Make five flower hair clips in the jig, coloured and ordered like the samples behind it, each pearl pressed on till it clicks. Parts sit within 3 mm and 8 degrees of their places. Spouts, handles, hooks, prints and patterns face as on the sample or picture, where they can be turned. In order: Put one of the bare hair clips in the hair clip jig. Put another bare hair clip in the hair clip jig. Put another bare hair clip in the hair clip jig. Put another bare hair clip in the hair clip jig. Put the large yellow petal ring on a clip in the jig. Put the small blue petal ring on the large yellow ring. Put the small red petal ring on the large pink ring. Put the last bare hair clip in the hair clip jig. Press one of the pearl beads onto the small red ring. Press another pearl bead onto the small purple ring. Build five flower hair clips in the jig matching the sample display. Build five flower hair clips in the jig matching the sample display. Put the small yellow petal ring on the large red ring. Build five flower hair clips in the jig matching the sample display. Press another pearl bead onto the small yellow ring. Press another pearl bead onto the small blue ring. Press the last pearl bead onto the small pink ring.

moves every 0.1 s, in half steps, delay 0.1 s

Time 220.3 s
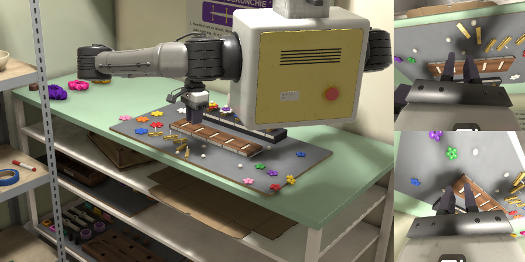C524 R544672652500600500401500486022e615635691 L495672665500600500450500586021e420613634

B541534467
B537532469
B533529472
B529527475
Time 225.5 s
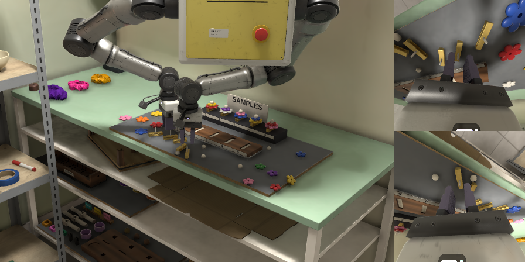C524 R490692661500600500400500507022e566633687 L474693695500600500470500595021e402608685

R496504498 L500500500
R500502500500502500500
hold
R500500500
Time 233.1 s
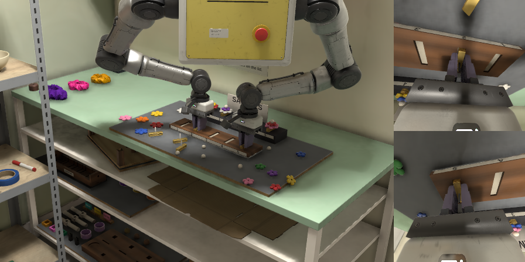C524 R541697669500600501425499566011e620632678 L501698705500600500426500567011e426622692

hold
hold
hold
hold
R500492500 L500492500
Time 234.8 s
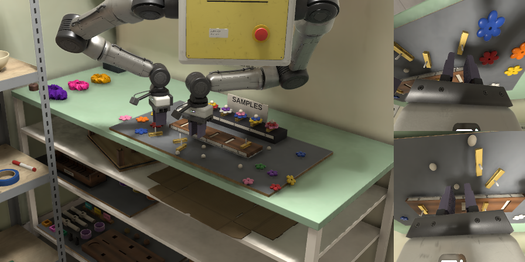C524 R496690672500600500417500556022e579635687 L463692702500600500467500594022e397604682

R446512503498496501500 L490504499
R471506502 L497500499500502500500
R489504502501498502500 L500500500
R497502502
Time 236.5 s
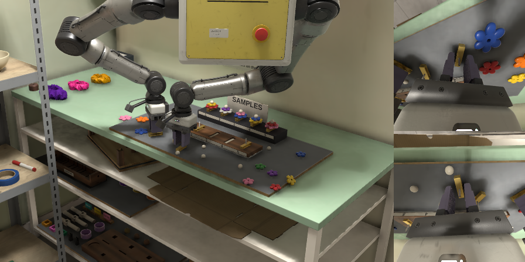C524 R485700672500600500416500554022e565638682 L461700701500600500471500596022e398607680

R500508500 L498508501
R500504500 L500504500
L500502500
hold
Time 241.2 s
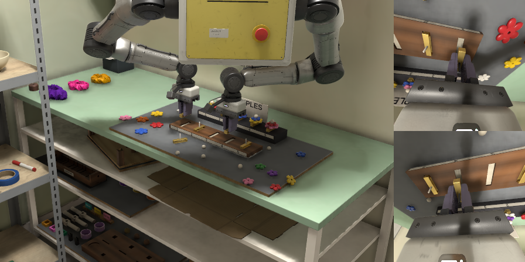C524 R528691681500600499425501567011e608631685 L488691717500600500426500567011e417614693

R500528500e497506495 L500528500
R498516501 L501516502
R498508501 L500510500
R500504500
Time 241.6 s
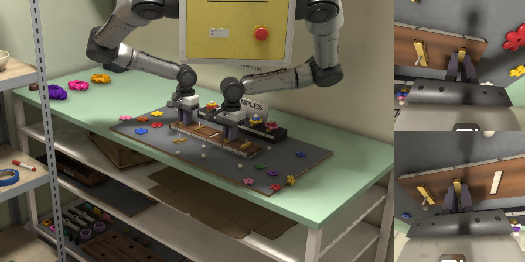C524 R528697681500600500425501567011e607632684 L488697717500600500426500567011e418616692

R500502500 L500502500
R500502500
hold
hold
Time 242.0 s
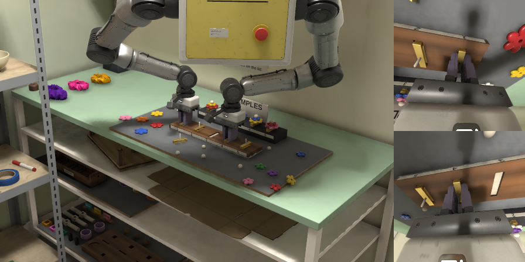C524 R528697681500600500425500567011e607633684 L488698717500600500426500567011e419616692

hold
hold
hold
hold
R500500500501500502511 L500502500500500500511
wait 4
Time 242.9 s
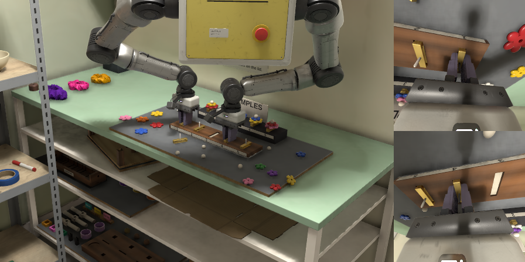C524 R528697681500600500425500567018e607633684 L488698717500600500426500567011e419616692

hold
hold
hold
R500494500 L498492501
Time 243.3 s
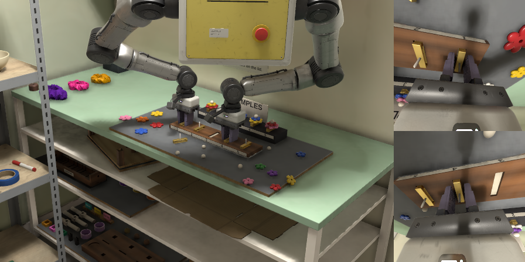C524 R528698681500600500425500567022e607633684 L488698717500600500426500567022e419616692

R500484500 L499478503
R500466500 L499466522500504500500
R501446502 L498460549500512500500
R501446502 L496468576500518500539e513468532
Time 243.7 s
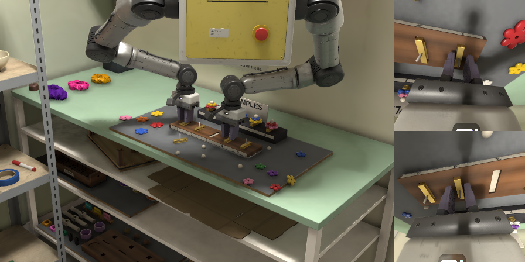C524 R528692680499600500425500567022e609631685 L488693720500600500428500569022e418613695

R499462503 L496490592500522500500e527474535
R500480500 L495504598500524500500
R500490500 L495508598500524500500
R500496500 L495508598500522500500
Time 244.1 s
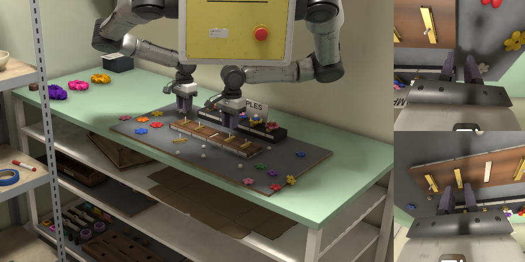C524 R528685681499600500425500567022e609629687 L487691740500600500440500580033e426609702

R500498500 L496508595502522499500
L497506578502520499500
L497504552501514502500
L498502527
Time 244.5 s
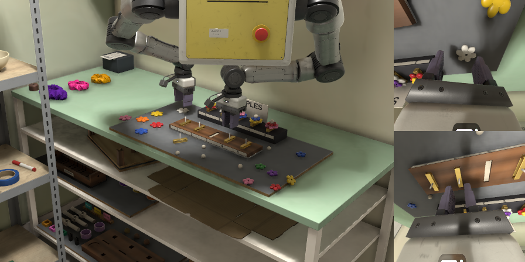C524 R528684681500600500425500567022e609629687 L486692758500600500453501589061e436609706

L500502512502502499500
hold
L498500501
hold
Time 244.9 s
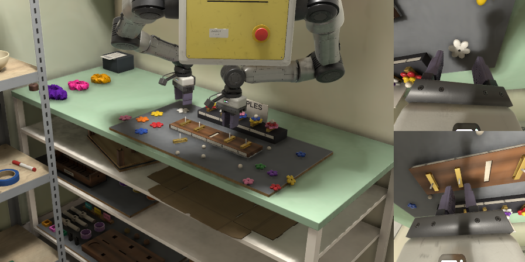C524 R528684681500600500425500567022e609629687 L486693761501600500455500589061e437609707

L500500500
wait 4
L500514500
L500530500500502500500
L501540497
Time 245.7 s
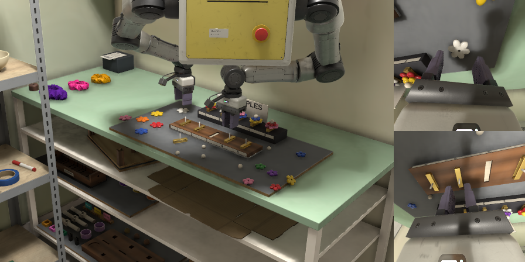C524 R528684681500600500425500567022e609629687 L486695761500600500455500589061e439611706

L502538499
L500530500
L500518500e514504503
L500508500
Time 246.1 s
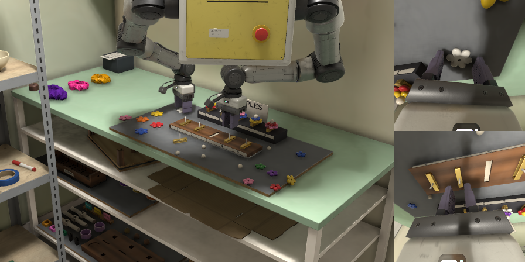C524 R528684681500600500425500567022e609629687 L486702761501600500456500590061e442614705

L499502503
L500502500
hold
hold
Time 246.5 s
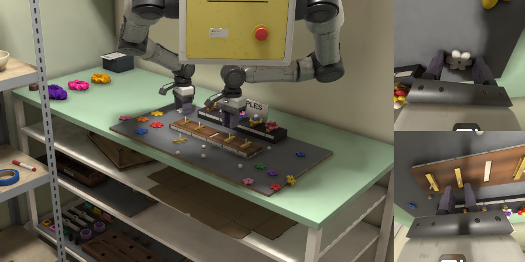C524 R528684681500600500425500567022e609629687 L486703761500600500456500590061e443614706

hold
L498500501
hold
hold
hold
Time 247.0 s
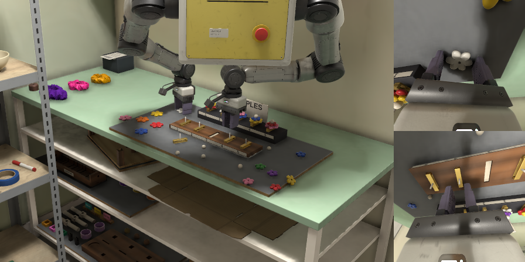C524 R528684681500600500425500567022e609629687 L486703761500600500456500590061e443614706

L500500500498500501491
hold
hold
hold
hold
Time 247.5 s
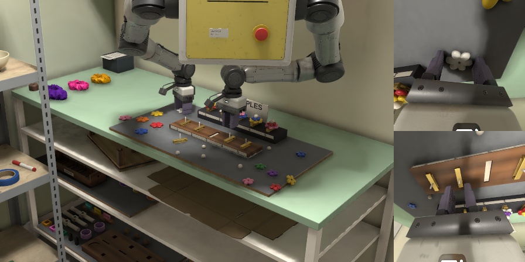C524 R528684681500600500425500567022e609629687 L486703761500600500456500590054e443614706

hold
hold
hold
hold
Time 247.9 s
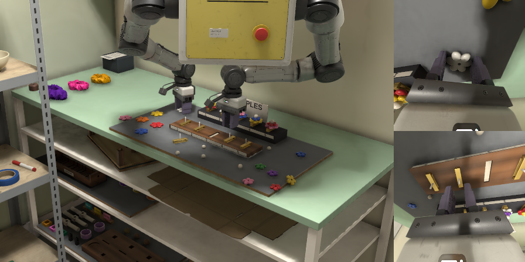C524 R528684681500600500425500567022e609629687 L486703761500600500456500590052e443614706

R501500497500500500522 L500498500
R507502489500496500500e504496502 L501484497
R516504473499492498500 L502466492500498500500
R530508450500484500500 L506448472500494500500
R541512427500476500500 L515440445500490500500
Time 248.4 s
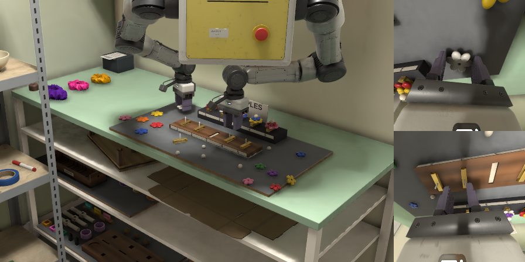C524 R531685675500600500421500561038e612629686 L486696758500600500454500589052e437610706

R548514415500472500500e536504475 L522454418500486500500
R550514414500472500500e533502477 L527474403500482500500
R552514413500470500500e532504473 L528484398500480500500
R551514412500470500500e532506468 L530488394499480498500
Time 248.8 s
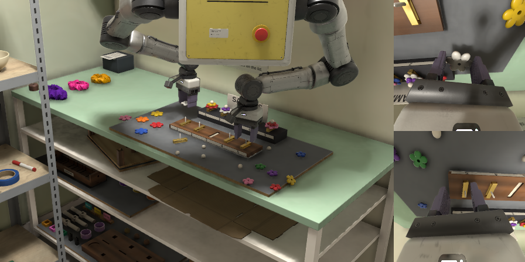C524 R543688656500600500409500543044e620630680 L492688739500600501443499582052e426609703

R550514414499472498500e529506468 L531490395497480499500
R550514414499472498500e526508467 L528488398498480501500
R550512417500472500500e525508468 L529490399500482500500
R544512423500474500500e527510457 L526490406500482500500
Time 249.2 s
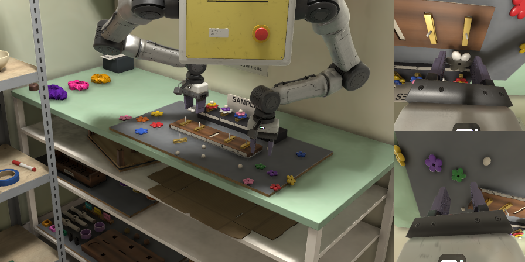C524 R554691637500600500402500522044e626632672 L498686716500600501432499573052e423612698

R532510445500480500500e529512449 L518492430498486501500
R521506466500488500500e527510452 L512494459499492498500
R510502486e518506465 L505498482499496498500
R502500496499498498500e511504476 L501498494
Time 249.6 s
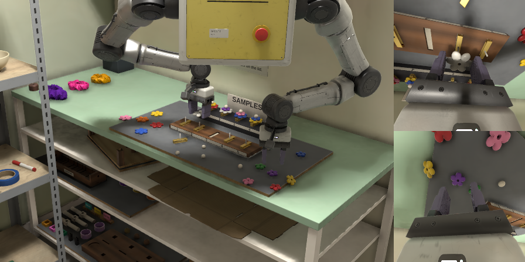C524 R559692628500600501401500512044e632634663 L501684705500600500426500568052e423615696

R499500498 L501500497
R500502500500500500500
hold
R500500500
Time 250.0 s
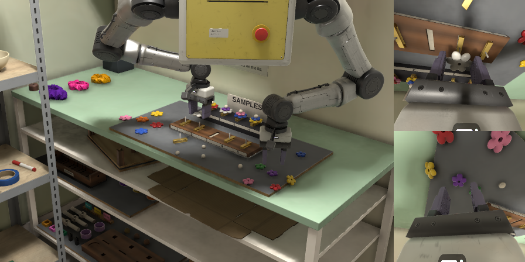C524 R559693628500600500401500511044e632634661 L501684705500600500426500568052e423616696

hold
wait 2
R500510500 L501512502
R502522499 L500526500
R501534497 L499534498
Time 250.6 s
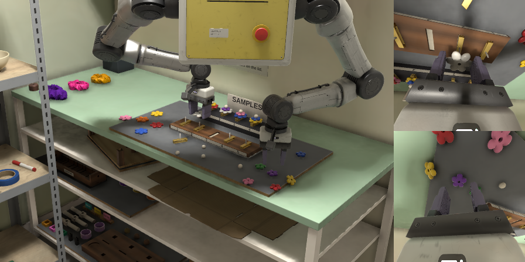C524 R559694628500600500401500511044e632635661 L502686705500600500426500568052e424617695

R501538497 L500534500
R500530500 L500530500
R499518503e496500505 L500524500
R500512500e494500506 L500520500
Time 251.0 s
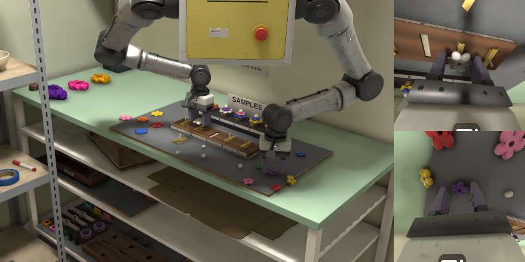C524 R559701628500600500401500511044e631636660 L501693705500600500426500568052e425620694

R500508500 L500514500
R500506500 L500510500
hold
hold
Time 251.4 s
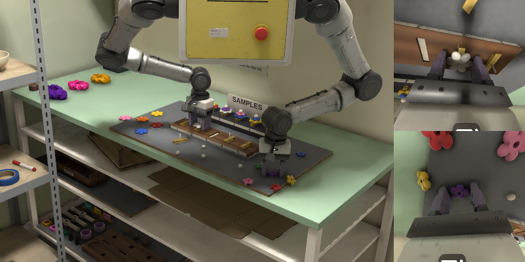C524 R559703628500600500401500511044e631636660 L502696705500600500426500568052e426620693

R500500500
hold
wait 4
R500500500500500500490 L500502500500500500510
hold
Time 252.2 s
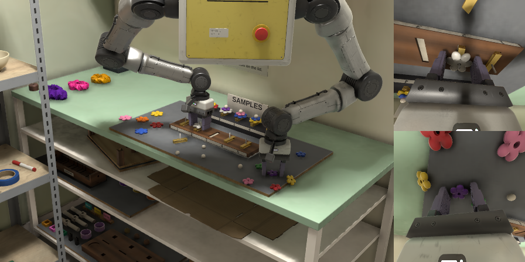C524 R559703628500600500401500511044e631636660 L501696705500600500426500568052e426620693

hold
hold
hold
hold
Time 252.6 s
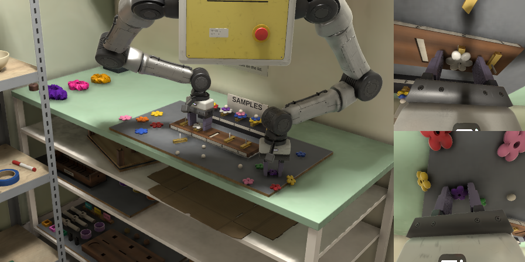C524 R559703628500600500401500511034e631636660 L501696705500600500426500568062e426621693

hold
hold
L500498500
R500498500 L500496500
R499484503 L498486501
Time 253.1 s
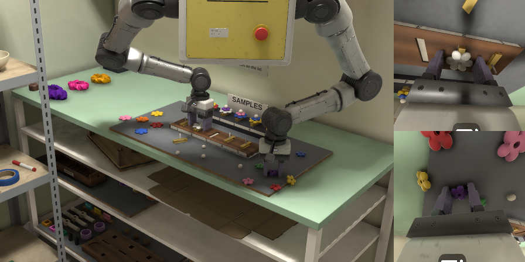C524 R559703628500600500401500511034e631636660 L502696705500600500426500568062e426620693

R495466508 L496472505
R481448526 L482456521501498502500
R463440549e477494543 L465450538501496502500e469458515
R446456569e461496558 L449468558500494500500
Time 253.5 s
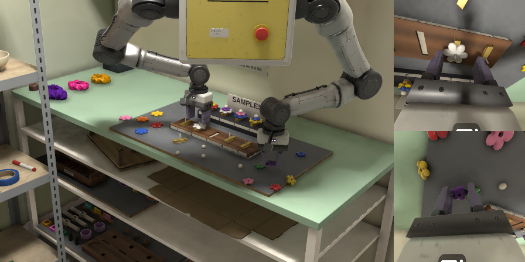C524 R555692633500600500401500511034e629634665 L498687709500600500425500566062e421615695

R437476584e452496559 L439494572500494500500
R437486587e448494556 L434510572500494500500
R437488587e447492555 L434514572500494500500
R435490588e447490552 L435512574500494500500
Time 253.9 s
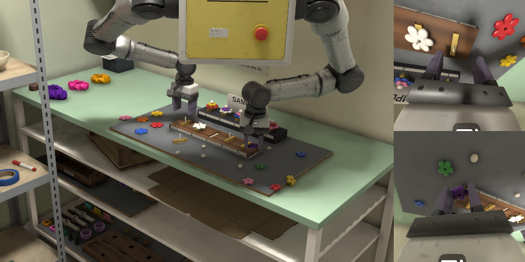C524 R541688652500600500401500511034e618633677 L484688725500600500422500563062e415609695

R435490588e446488550 L435512574500494500500
R434490586500498500500e446486546 L435512574500494500500
R435488585e447484543 L436512571500494500500
R435488588e446482541 L438512570500494500500
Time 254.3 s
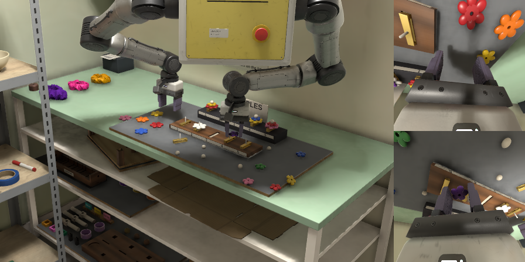C524 R526686671501600500401501510034e606630687 L469691741500600500419500559062e413606695

R435488588e443480538 L442512565500494500500
R437488587e444480535 L459508547
R437490587e442480532 L477504527503498501500
R439490583e440480528 L491502513
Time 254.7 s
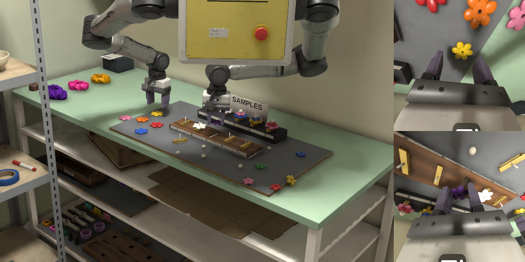C524 R512684691501600500401501510034e592626695 L460692751500600500418500557062e414606696

R441490579e442480524 L496502505
R456492561e456484516
R473494536 L500500500
R488498515
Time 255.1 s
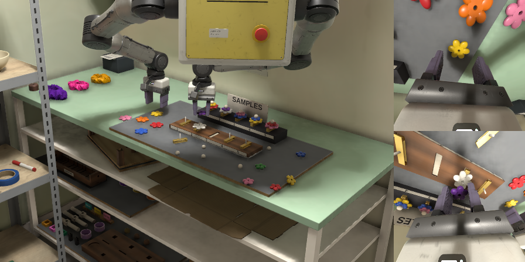C524 R502682704500600500401501510034e582622699 L459693752500600501418500557062e414606697

R496500505
hold
hold
hold
hold
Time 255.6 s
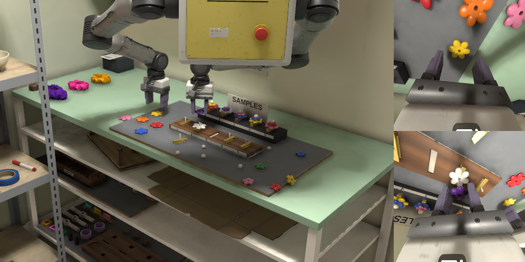C524 R501682705500600500401500510034e582622699 L459693752500600500418500557062e414606697

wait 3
R501512502 L500512500
R501526502 L500524500
R502538499 L502534499
R499540498 L500536500500498500500
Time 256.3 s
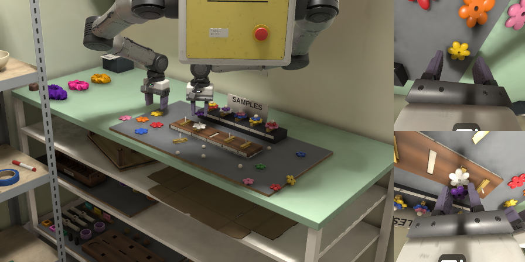C524 R502685705501600500401501510034e581624698 L459696752500600500418500557062e417609696

R500534500 L500530500
R500524500 L500518500500500500500
R500516500 L499512503
R500512500 L501510502
